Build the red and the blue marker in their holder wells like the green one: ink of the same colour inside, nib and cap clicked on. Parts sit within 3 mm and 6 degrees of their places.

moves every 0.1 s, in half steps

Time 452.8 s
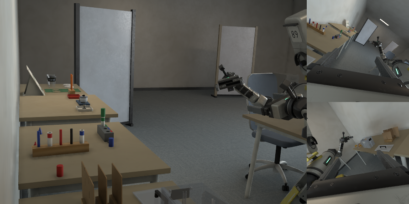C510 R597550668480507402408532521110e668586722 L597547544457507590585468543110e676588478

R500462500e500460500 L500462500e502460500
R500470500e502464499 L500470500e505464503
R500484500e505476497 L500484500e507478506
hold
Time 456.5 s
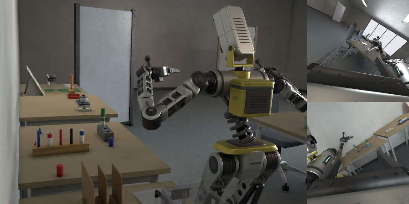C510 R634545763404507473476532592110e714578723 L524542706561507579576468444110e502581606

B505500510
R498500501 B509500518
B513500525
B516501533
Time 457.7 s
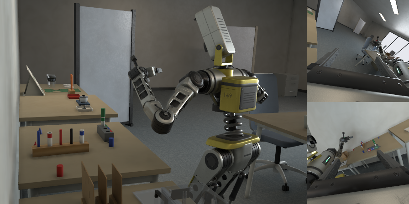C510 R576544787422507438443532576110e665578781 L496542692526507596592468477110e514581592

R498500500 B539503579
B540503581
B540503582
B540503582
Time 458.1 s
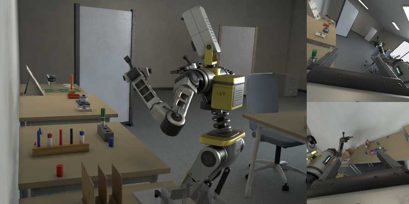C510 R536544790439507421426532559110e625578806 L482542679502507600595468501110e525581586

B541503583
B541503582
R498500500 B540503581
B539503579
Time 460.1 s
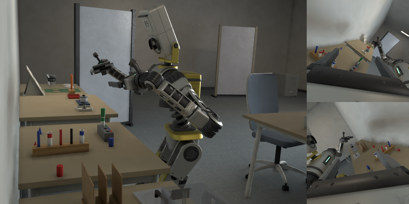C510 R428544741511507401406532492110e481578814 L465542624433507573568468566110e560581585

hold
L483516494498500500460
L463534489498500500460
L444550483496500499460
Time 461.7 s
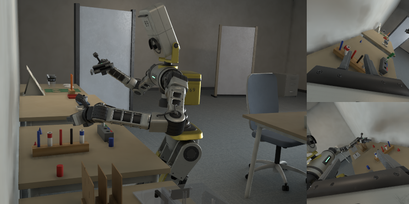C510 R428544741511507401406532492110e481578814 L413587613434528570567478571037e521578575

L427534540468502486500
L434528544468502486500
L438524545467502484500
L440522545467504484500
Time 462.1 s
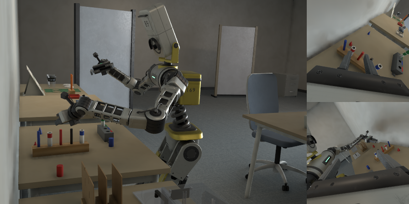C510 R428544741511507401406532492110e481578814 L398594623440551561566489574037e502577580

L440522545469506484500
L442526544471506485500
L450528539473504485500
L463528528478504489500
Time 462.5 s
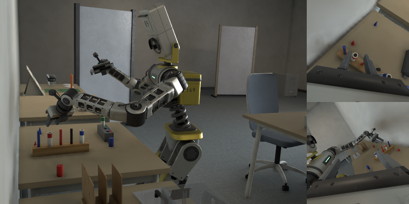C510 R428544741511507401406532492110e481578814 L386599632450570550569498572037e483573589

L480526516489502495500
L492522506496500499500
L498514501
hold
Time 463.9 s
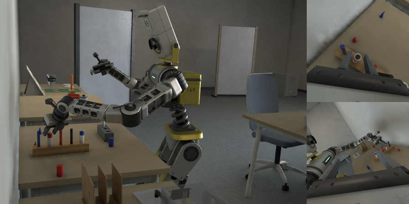C510 R428544741511507401406532492110e481578814 L383612634452574546569500572037e480576594

hold
L500504500
L500500500500500500463
hold
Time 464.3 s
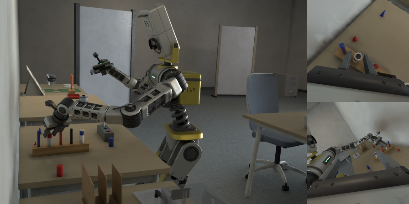C510 R428544741511507401406532492110e481578814 L383613634452574546570500572020e480576594

hold
L500498500
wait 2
L500496500
L500478500
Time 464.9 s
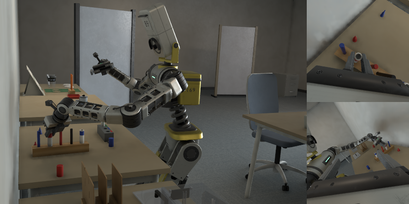C510 R428544741511507401406532492110e481578814 L383613634452574547570500572020e480576594

L500458500
L501448504
L501446513500502500500
L503456540500506500500
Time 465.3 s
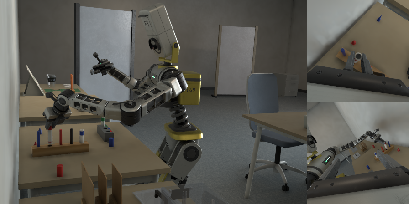C510 R428544741511507401406532492110e481578814 L383602635452574547570500572020e479572593

L505468567500508500500
L513482583500508500500
L524488588500510500500
L548494583500510500500
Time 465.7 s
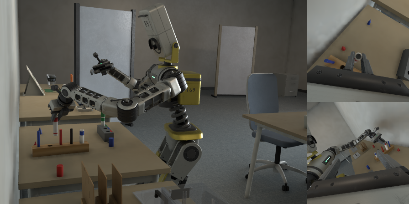C510 R428544741511507401406532492110e481578814 L387597652455574550574500567020e476571596

L567494573500508498500
L583496559502506499500
L589496548502506500500
L593496543500506500500
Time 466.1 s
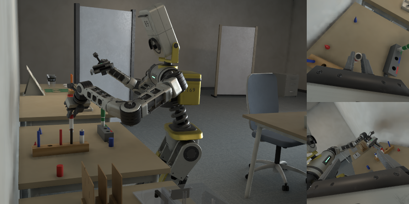C510 R428544741511507401406532492110e481578814 L404596665457574552577500563020e481574592

L595496541500506498500
L596498539500506498500
L594498537500506500500
L584498534
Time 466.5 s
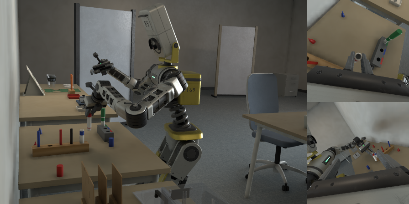C510 R428544741511507401406532492110e481578814 L425595674460574554580500560020e487575588

L571502529500504498500
L547504519
L524506510500502500500
L513504505
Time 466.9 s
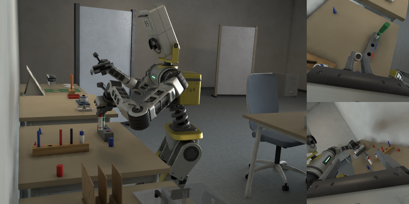C510 R428544741511507401406532492110e481578814 L436596678461574554581500559020e489577587

L505502503
hold
hold
L500500500
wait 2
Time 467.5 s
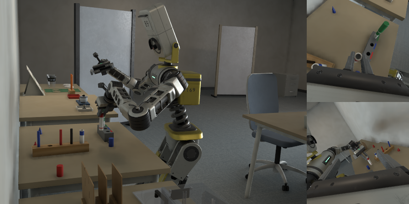C510 R428544741511507401406532492110e481578814 L437597678461574555581500559020e489577587

L507504522
L513508548
L519512568
L521514575
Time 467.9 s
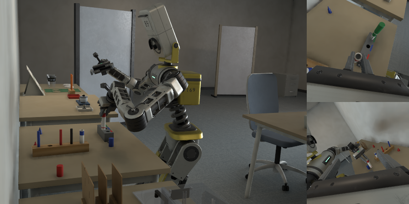C510 R428544741511507401406532492110e481578814 L439598687461574555581500558020e484580593

L519514566
L514516553
L510520529
L504522509
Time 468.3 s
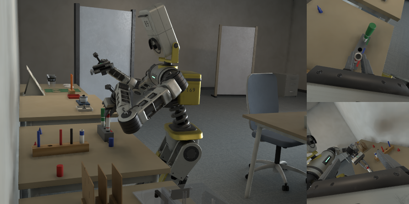C510 R428544741511507401406532492110e481578814 L443602699461574554581500559020e479585603

L500520500
L500518500
hold
L500504500
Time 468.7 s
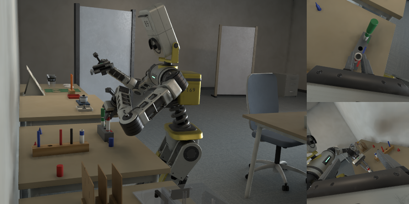C510 R428544741511507401406532492110e481578814 L443605699461574554581500559020e481587603

hold
hold
L500520500
L500538500
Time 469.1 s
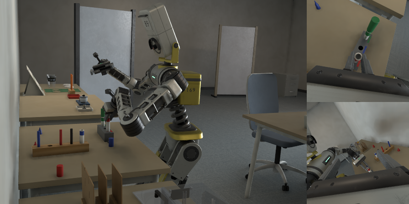C510 R428544741511507401406532492110e481578814 L443608699461574554581500558020e481588602

L500538500
L500528500
L500516500
L500506500500500500518
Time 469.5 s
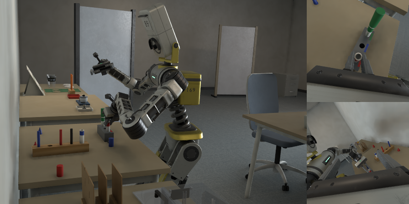C510 R428544741511507401406532492110e481578814 L443614699461574555581500558020e484590602

hold
hold
hold
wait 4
L500478500
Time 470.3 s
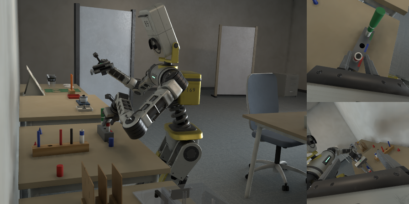C510 R428544741511507401406532492110e481578814 L443614699461574555581500559038e484591602

L497454495
L491442479498494500500
L481440460498490500500
L468450437498484500500
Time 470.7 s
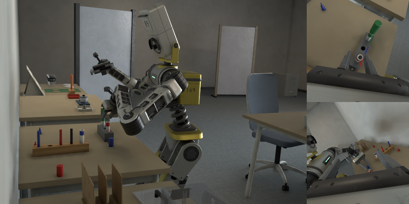C510 R428544741511507401406532492110e481578814 L440602694459575552579500562038e481585600

L457464420499480498500
L453476411499478498500
L454482409500476500500
L454486407500476500500
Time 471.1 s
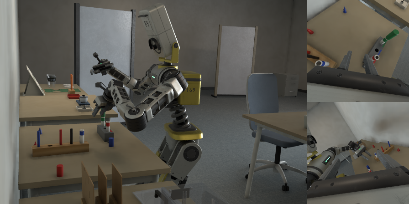C510 R428544741511507401406532492110e481578814 L431596676452575545568500574038e487579590

L452492406499476498500e532472460
L454498409499476498500
L457508414498478500500
L467524432498484500500
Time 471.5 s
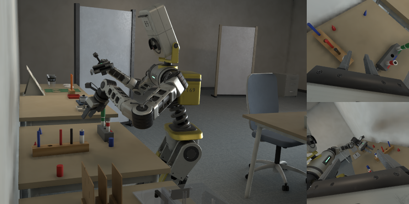C510 R428544741511507401406532492110e481578814 L420595656446576535554500584038e493574583

L478538456498488500500
L489536477
L497528493500498500500
L500518498
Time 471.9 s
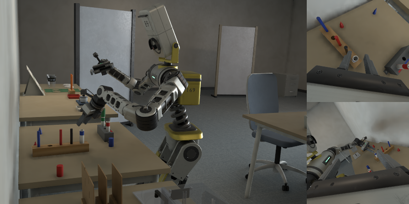C510 R428544741511507401406532492110e481578814 L417603650444577532549500587038e497576582

L500510500
hold
hold
hold
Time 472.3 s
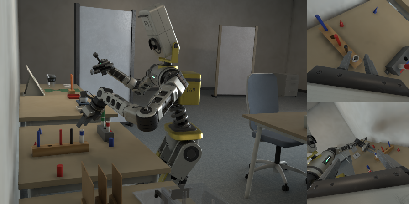C510 R428544741511507401406532492110e481578814 L417604650444577531549500587038e497576582

L500512500
L498524500
L499532498
L499532498
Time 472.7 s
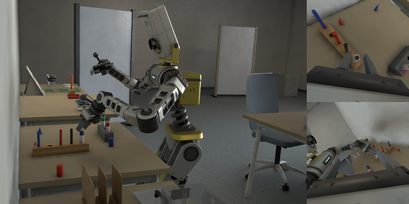C510 R428544741511507401406532492110e481578814 L417609650444577532549500587038e498578582

L500528498
L500520500
L500510500
L500504500
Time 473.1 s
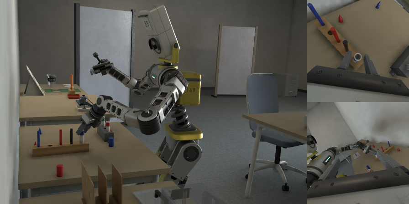C510 R428544741511507401406532492110e481578814 L417613649444577532549500587038e499580582

hold
L500500500500500500463
hold
hold
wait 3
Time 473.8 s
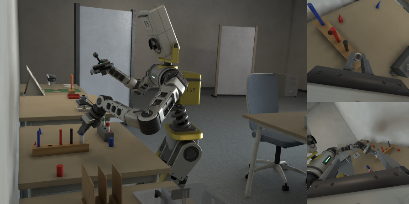C510 R428544741511507401406532492110e481578814 L417613649444577532549500587020e499580582

L500496500
L500478500
L500456500
L501446504
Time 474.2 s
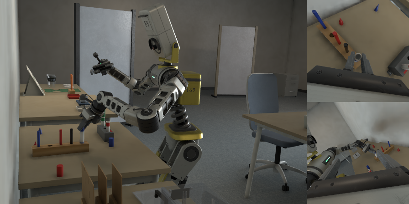C510 R428544741511507401406532492110e481578814 L417606649444577531549500587020e498578582

L503446513500504500500
L513456542500514500500
L523468569500524500500
L526480588500532500500
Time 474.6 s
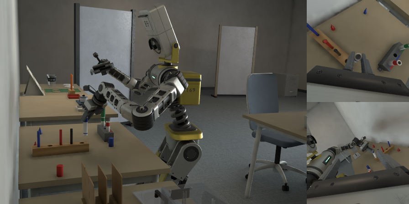C510 R428544741511507401406532492110e481578814 L421598660448577538560500580020e493576584

L528488599500536500500
L531492602500536500500e450504537
L532492600500534500500
L530494589502532500500
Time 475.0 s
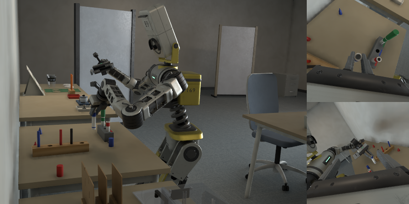C510 R428544741511507401406532492110e481578814 L427596682460577550579500562020e482577593

L524496573502526500500
L517500549500518500500
L510504527500510500500
L503506513
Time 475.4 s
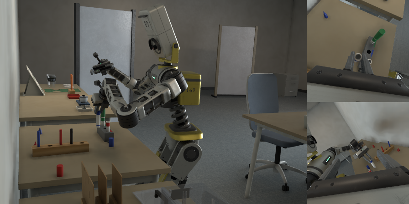C510 R428544741511507401406532492110e481578814 L431596692466576555586500552020e477578599

L501504506500502500500
hold
hold
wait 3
L507504524
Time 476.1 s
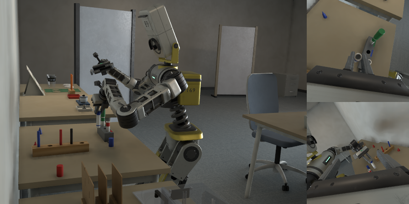C510 R428544741511507401406532492110e481578814 L431597692467577555586500551020e476579600

L515508549
L521510569
L523512575
L521514569
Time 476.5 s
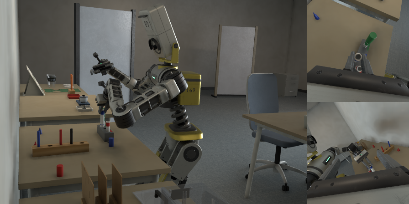C510 R428544741511507401406532492110e481578814 L435599705467577555586500551020e471581610

L516516553
L509518531
L504522511
L500522500
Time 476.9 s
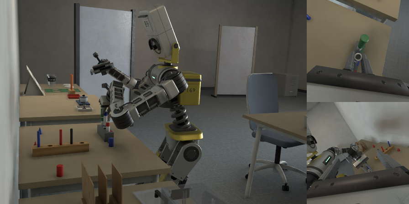C510 R428544741511507401406532492110e481578814 L437603713467577555586500551020e470584616

L500518498
L500510500
hold
hold
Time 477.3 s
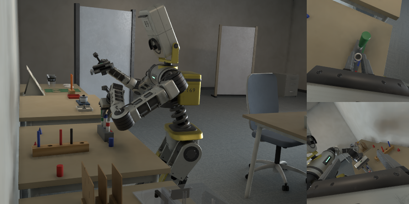C510 R428544741511507401406532492110e481578814 L437605713467577555586500551020e471585616

hold
L500518500
L500538500
L500540500
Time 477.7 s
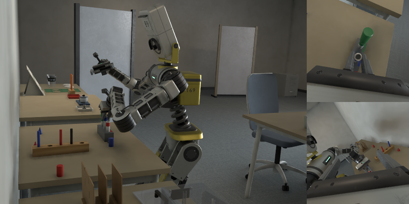C510 R428544741511507401406532492110e481578814 L437611713467577555586500551020e472587615

L500530500
L500516500
L500504500500500500517
hold
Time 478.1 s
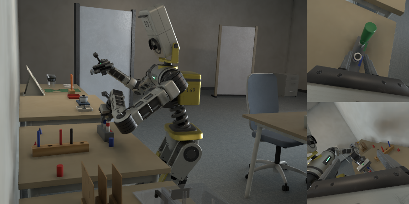C510 R428544741511507401406532492110e481578814 L437613713467577555586500551037e473589615

hold
hold
hold
hold
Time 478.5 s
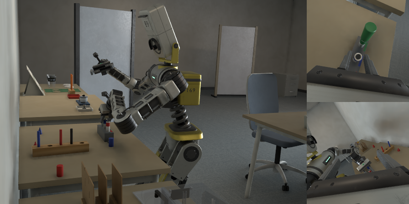C510 R428544741511507401406532492110e481578814 L437613713467577555586500551037e473589615

hold
hold
L500478498
L497454493
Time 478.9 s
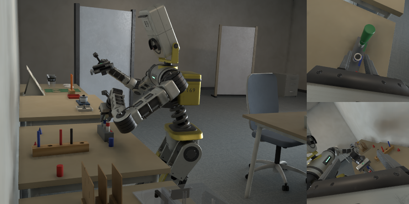C510 R428544741511507401406532492110e481578814 L437610713467576555586500551037e473588615

L486442480500496500500
L476446461500490498500
L464460436500484498500
L454476417500480500493
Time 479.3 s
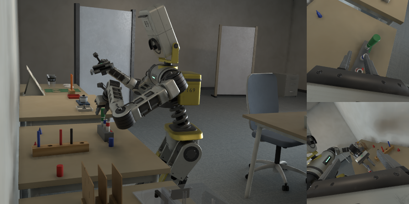C510 R428544741511507401406532492110e481578814 L431600702462577552581500559037e471582610

L447490409500478500500
L446496407500478500500
L448500407500478500500
L448500407500478500500
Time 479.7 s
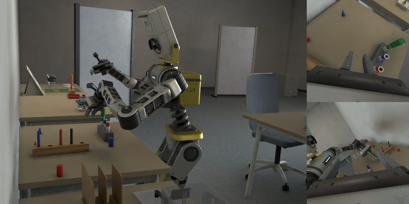C510 R428544741511507401406532492110e481578814 L419599682454577545570500571030e478580599

L448500407500478500500
L446500407500478500500
L446500407498478500500
L448500406498478500500
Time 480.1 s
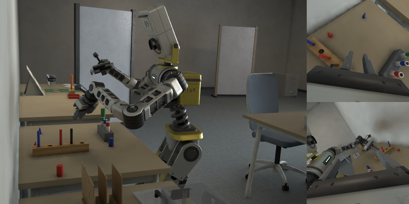C510 R428544741511507401406532492110e481578814 L407599662448577537557500582030e483577592

L448498406500478502500
L449502410500478502500
L455506420500480500500
L462512434500484500500
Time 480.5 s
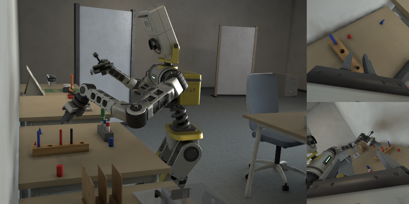C510 R428544741511507401406532492110e481578814 L397600643443577529544499590030e486575588

L477516458500490500500
L490518481
L497514493
L499510498
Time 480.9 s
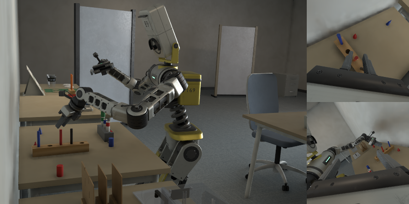C510 R428544741511507401406532492110e481578814 L394603639442577527541499591030e487576588

hold
hold
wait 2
L500510500
L500520500
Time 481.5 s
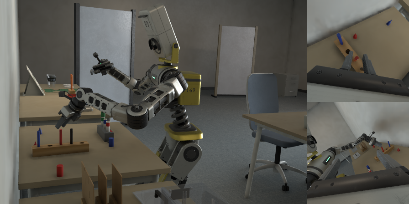C510 R428544741511507401406532492110e481578814 L394604639442577527541500591030e487576588

L500522500500498500500
L500518500
L500510500
hold
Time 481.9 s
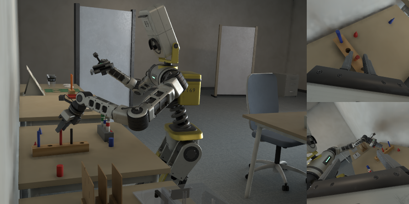C510 R428544741511507401406532492110e481578814 L394608639442577526541500591030e488578588

hold
L500500500500500500470
hold
hold
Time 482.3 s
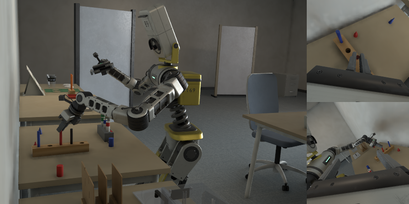C510 R428544741511507401406532492110e481578814 L394608639441577526541500591011e488578588

hold
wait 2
L500488500
L500464500e493480494
L501446504498502501500
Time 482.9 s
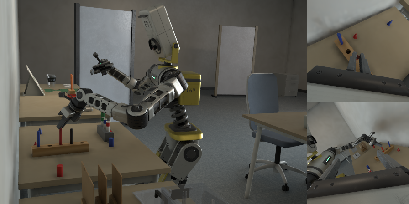C510 R428544741511507401406532492110e481578814 L394603639441577526541500591011e487576588

L505440512498504500500
L513440532500512500500
L527444560502522500500
L541450580500528500500
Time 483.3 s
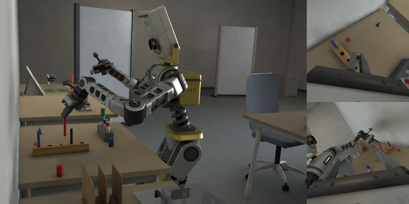C510 R428544741511507401406532492110e481578814 L399590648445576533551500586011e484571588

L553458587500530500500
L565464581500530500500
L577468574500528498500
L585470565500526498500
